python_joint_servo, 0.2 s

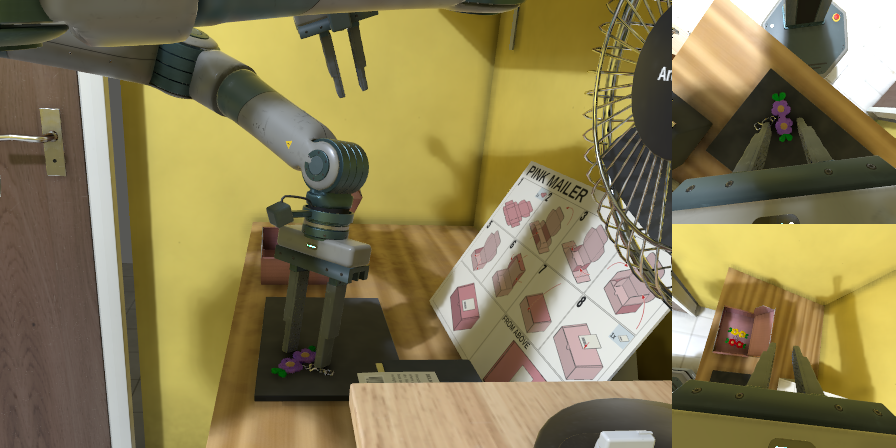R joints 96 19 -80 95 -112 88 24, 725 -9 370, 52 10 -85, 68 -65 34, 30. L joints 82 -8 -111 83 -85 69 -88, 457 -168 23, -17 -1 -98, -4 100 0, 48. Torso joints 754. Base. Camera -41 -614 416, 74 60 -30, 64 -77 5
right.servo_j([1.682, 0.328, -1.393, 1.655, -1.952, 1.537, 0.415])
right.gripper.move(0.030)
left.servo_j([1.434, -0.137, -1.935, 1.454, -1.490, 1.202, -1.532])
left.gripper.move(0.048)
torso.move(0.754)
base.move(0.000, 0.000, 0.000)

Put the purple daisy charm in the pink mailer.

right.servo_j([1.682, 0.327, -1.393, 1.653, -1.952, 1.537, 0.413])
left.servo_j([1.430, -0.138, -1.937, 1.449, -1.490, 1.201, -1.536])
